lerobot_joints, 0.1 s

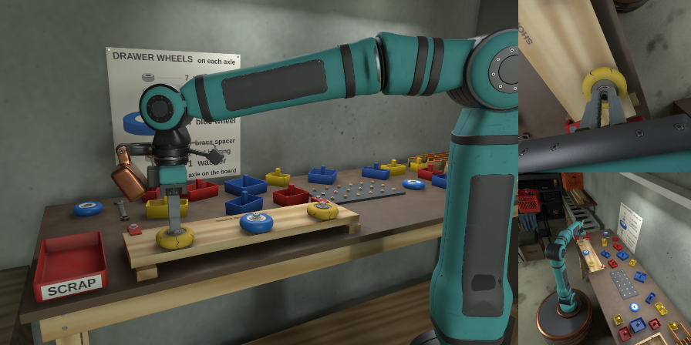R joints -48 -3 105 0 78 -21, 436 415 83, 0 0 -100, -93 35 0, 12. Base. Camera -185 670 345, 78 -58 -24, -59 -80 1
{"j1.pos": -48.0, "j2.pos": -3.3, "j3.pos": 105.0, "j4.pos": -0.3, "j5.pos": 78.2, "j6.pos": -21.2, "grip.pos": 11, "forward.pos": 0.0, "left.pos": 0.0, "turn_left.pos": 0.0}

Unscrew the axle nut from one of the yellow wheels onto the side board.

{"j1.pos": -47.9, "j2.pos": -3.3, "j3.pos": 104.8, "j4.pos": -0.3, "j5.pos": 78.3, "j6.pos": -56.2, "grip.pos": 0, "forward.pos": -0.1, "left.pos": -0.1, "turn_left.pos": 0.0}
